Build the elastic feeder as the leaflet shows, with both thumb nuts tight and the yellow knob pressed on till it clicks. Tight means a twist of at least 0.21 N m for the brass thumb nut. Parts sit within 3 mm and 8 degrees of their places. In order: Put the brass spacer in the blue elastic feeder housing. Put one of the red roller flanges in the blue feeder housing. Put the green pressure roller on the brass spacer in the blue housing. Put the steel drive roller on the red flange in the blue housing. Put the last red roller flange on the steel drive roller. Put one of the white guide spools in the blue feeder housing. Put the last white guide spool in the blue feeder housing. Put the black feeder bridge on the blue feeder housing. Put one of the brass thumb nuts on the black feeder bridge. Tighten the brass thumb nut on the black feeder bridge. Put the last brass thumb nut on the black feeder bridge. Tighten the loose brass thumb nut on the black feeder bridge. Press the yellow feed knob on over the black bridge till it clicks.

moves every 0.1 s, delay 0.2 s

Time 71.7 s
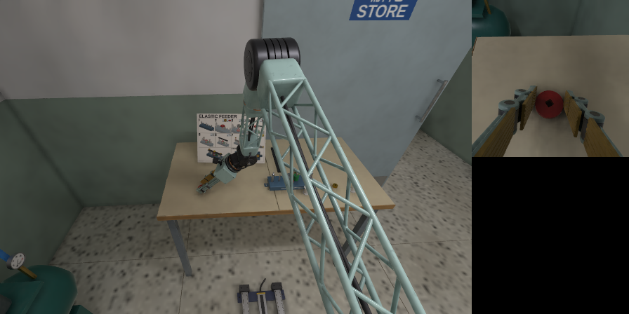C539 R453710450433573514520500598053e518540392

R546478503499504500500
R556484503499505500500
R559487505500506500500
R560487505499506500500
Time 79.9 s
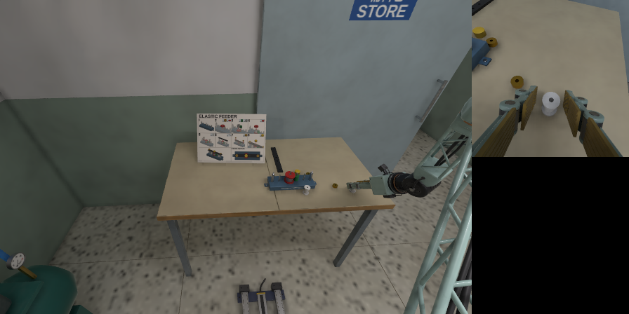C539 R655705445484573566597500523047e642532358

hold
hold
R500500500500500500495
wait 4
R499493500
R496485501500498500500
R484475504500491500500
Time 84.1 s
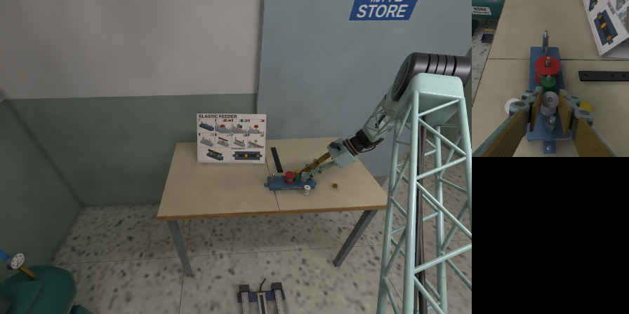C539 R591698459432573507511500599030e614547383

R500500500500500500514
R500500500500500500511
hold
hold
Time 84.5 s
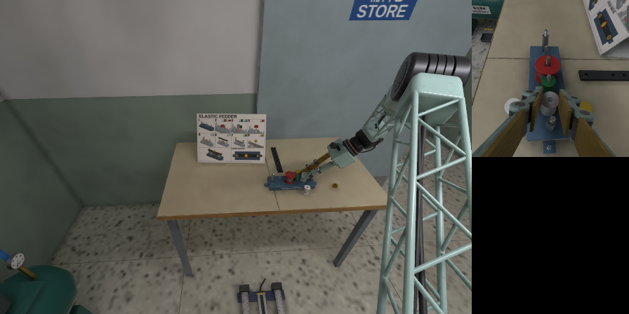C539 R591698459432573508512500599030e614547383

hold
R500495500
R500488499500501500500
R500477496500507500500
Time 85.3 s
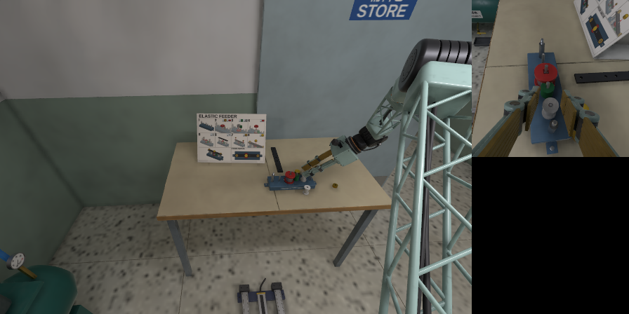C539 R591690458433573515522500598042e614537378

R500499482499526500500
R501501485499524500500
R501501486499522499500
R500499486499521499500
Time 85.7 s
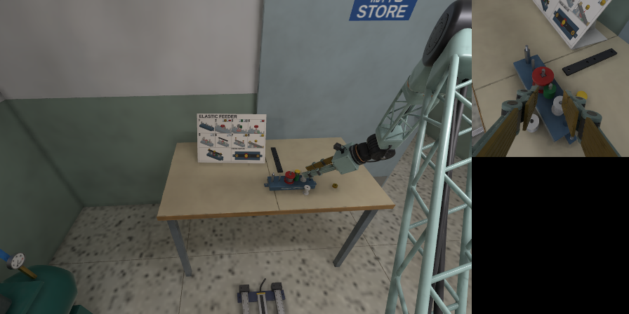C539 R591687451445573540559500581047e613520369

R500500487499520499504
R500501487499520499500
R500501487499520499500
R500505487499520500505
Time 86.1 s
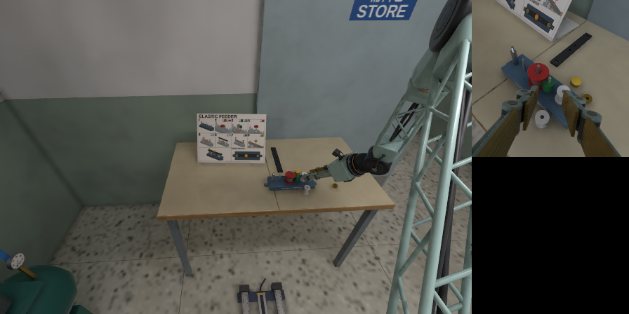C539 R591687444460573555581500558047e608513366

R500512488499520500500
R500518490499518499500
R500518494499511499500
R500514498
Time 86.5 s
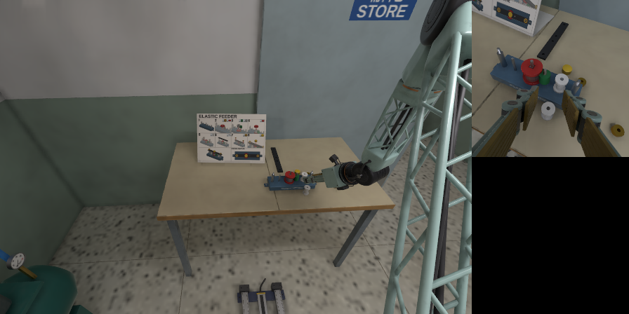C539 R592689439477574564595501532050e602510367

R501507501500501499500
hold
hold
hold
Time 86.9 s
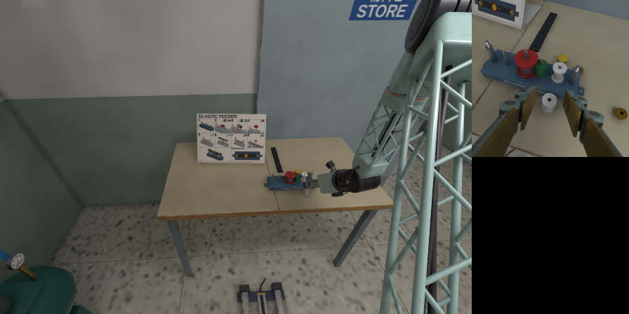C539 R592695437484574565597500523052e600515371

R499504502
R499510505
R498518507
R498523508
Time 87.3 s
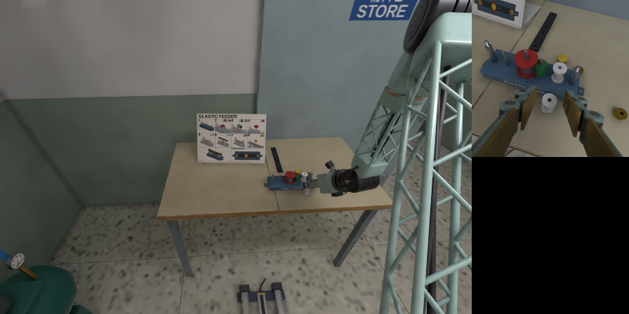C539 R592695437485574565597500523052e600515372

R498520507
R498514505
R499506502
hold
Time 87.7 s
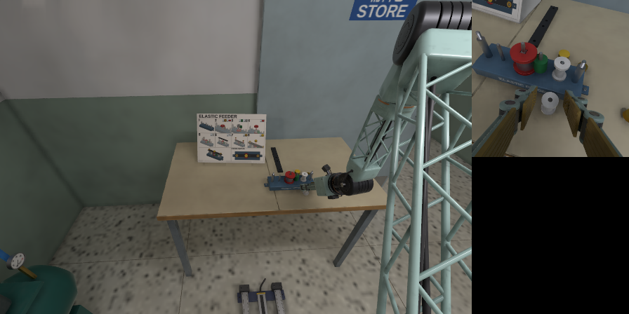C539 R591704440485575565597500523052e600523376

hold
R500500500500500500475
hold
R500500500
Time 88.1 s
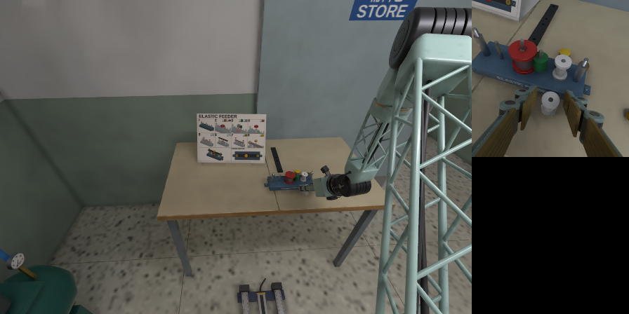C539 R591705441485574565597500523052e600525378

hold
hold
hold
hold
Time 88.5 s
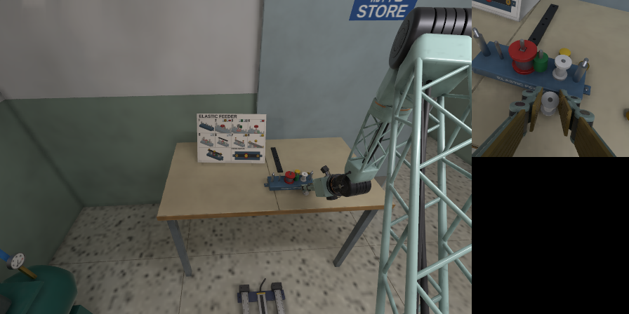C539 R591705441485574565597500523030e600525378

R500500500500500500495
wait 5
R500493500
R500485500
R499470500
R498459501500498500500
R492454504499491500500
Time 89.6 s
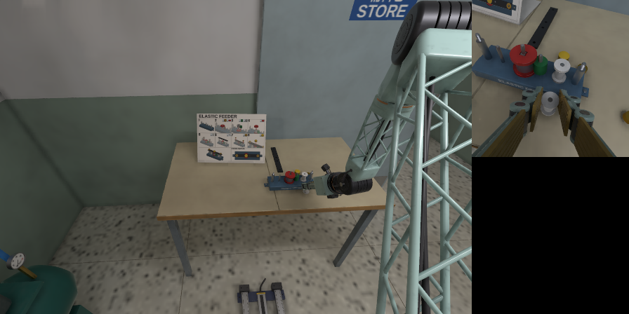C539 R591701441485574565597500523030e599522376

R487455507499484500500
R483466509499479501500
R482479509500477502500
R482490510500476502500
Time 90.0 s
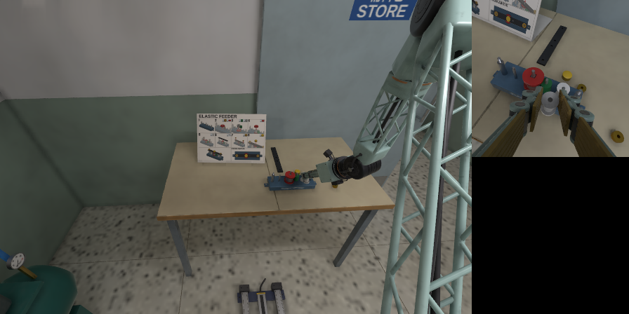C539 R587683443477575562593499536030e596506366

R481495510501476502500
R481497509501476501500
R480500510500475501500
R479500510500473501500
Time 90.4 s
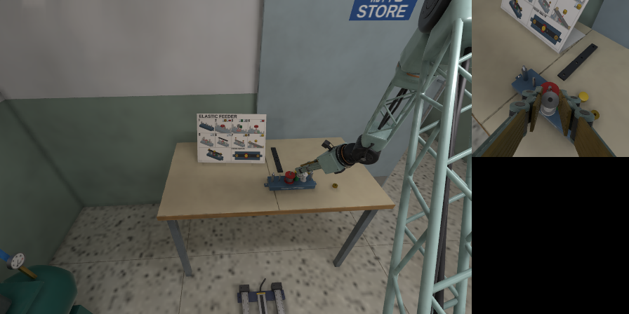C539 R579678447458575551576499565030e597504364

R478499511500472501500
R475499512500470502500
R472499513500468502500
R473503514500467501500
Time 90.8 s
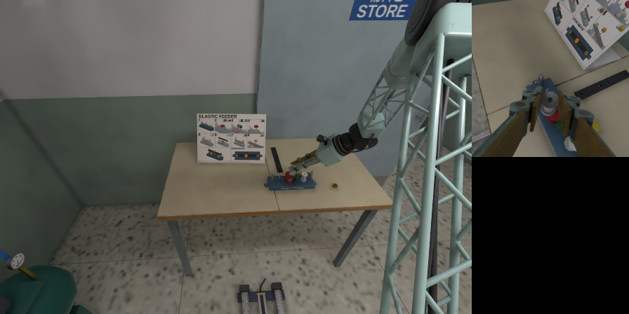C539 R570677452441575530545500589030e597511369

R475510512500470501500
R480517510500476501500
R488519506501487502500
R495515502
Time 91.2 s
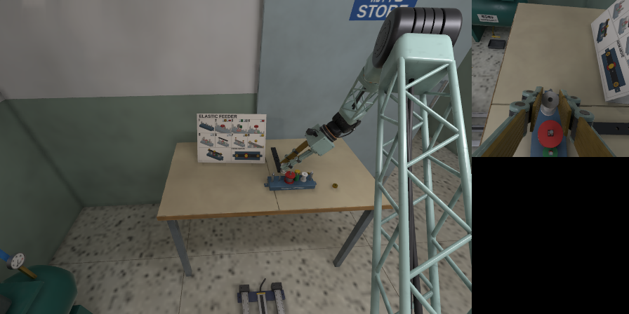C539 R559679457434575500501501600030e592525381

R499507500502501501500
hold
hold
R500502500
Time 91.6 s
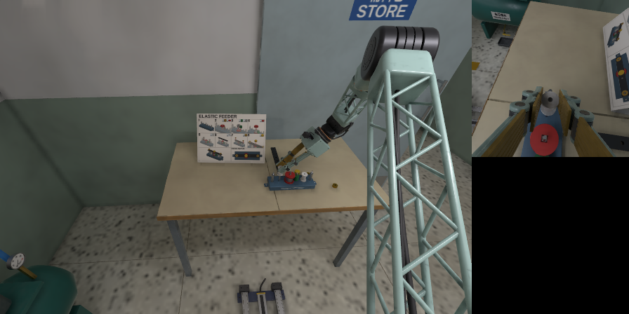C539 R557684458433574496494500600030e591534386

R500504500
R501506500
R500507500
R500510500
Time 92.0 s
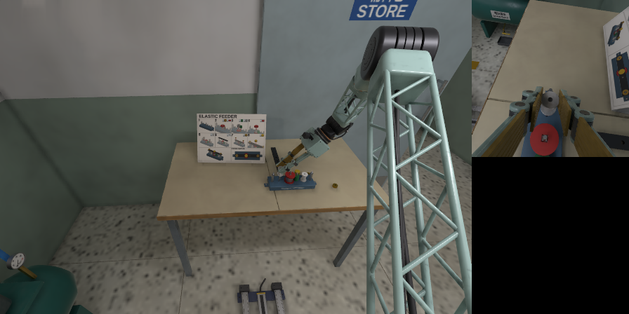C539 R557686458433575496494500600030e591534386

R500512500
R500515500
R500517500
R500518500
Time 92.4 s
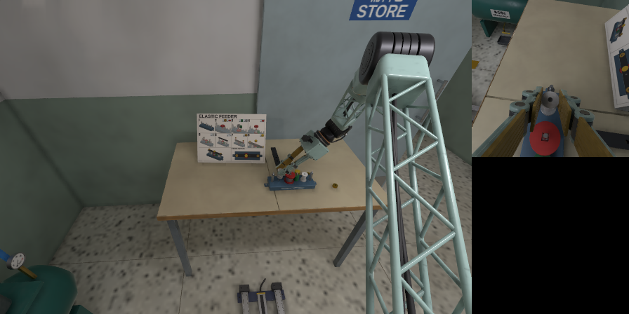C539 R557690458433574496494500600030e591538388

R500516500
R500511500
R500507500
hold
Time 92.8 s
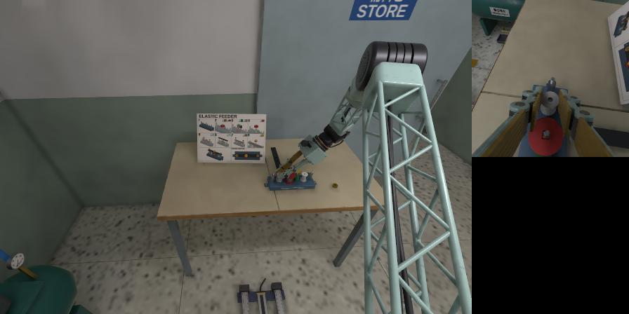C539 R557697458433574496494500600030e592542390

hold
hold
R500501500500500500515
R500501500500500500511
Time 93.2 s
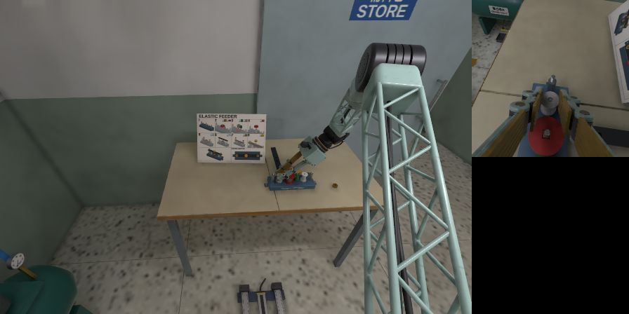C539 R557698458433575496494500600030e592543390

hold
hold
hold
hold
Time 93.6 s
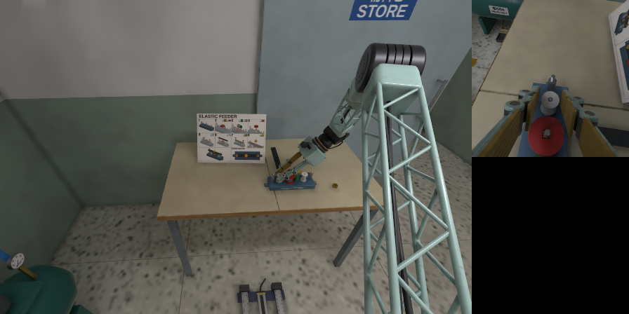C539 R557698458433574496494500600041e592543390

R500496500
R500491500
R500481503500503500500
R501471509500508500500
R502471519500516499503
R502484529500525499500
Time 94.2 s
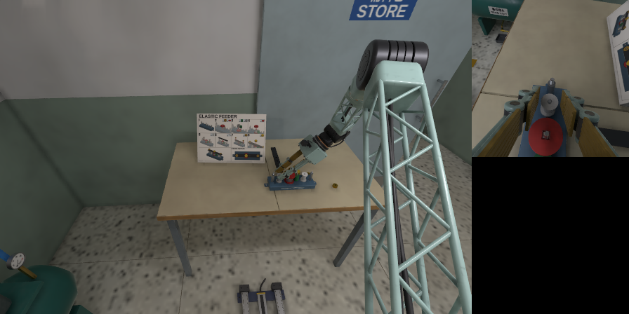C539 R557693458433574498497500600041e591537387

R502499536499531499504
R503508538500534499500
R503511538500535498500
R504513537501535497500
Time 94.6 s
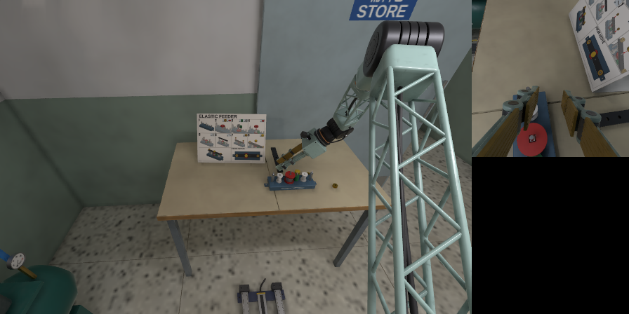C539 R558687469437575517527501596045e590531385

R504513537501534497503
R504513535500533497500
R504512533500531497500
R503510529500528497500
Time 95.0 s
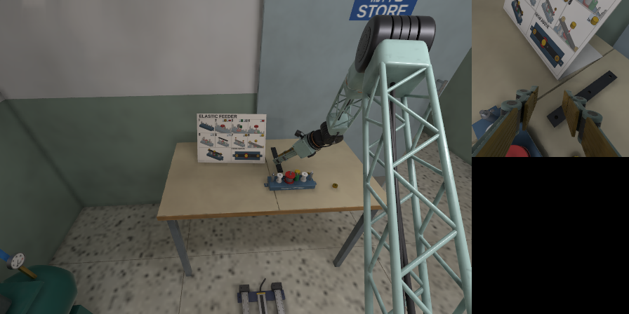C539 R560692485453577543569502572048e583528385

R503509527500526497500
R502508525500523497503
R502507521500520497500
R502505519500517498500
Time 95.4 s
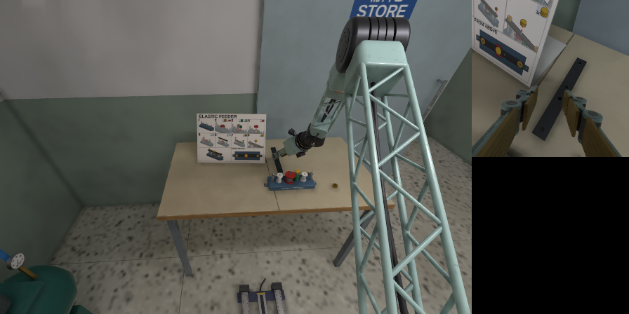C539 R561696497473578556592502540048e572530388

R502505518500516498500
R501505517500514498500
R501504514500512498500
R501503510501509498500
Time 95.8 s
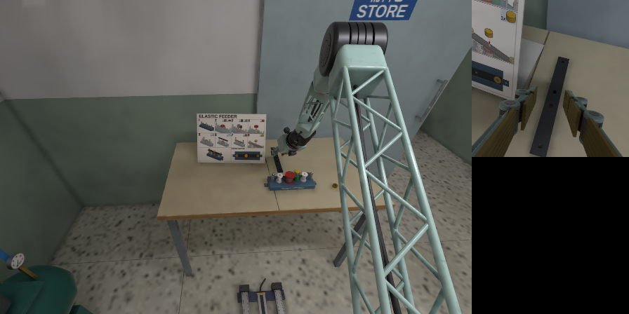C539 R562699505489579560599501516051e564532391

hold
hold
R501499501500500500500
hold
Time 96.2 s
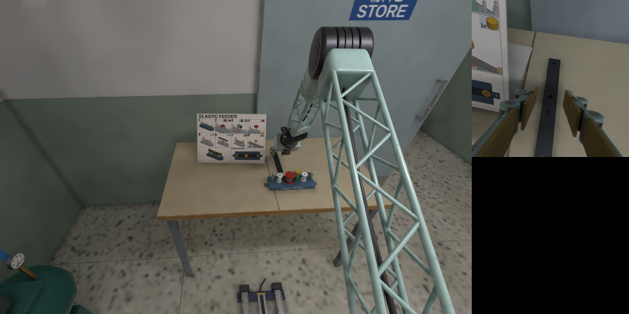C539 R562700509498579561600500504051e559535392

hold
R500501500
R500505502
R500511504
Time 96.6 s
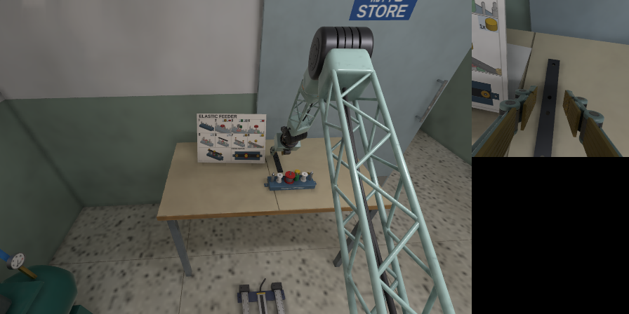C539 R562700509498580561600500504051e559535392

R499519506
R499523507
R500521506
R500514505
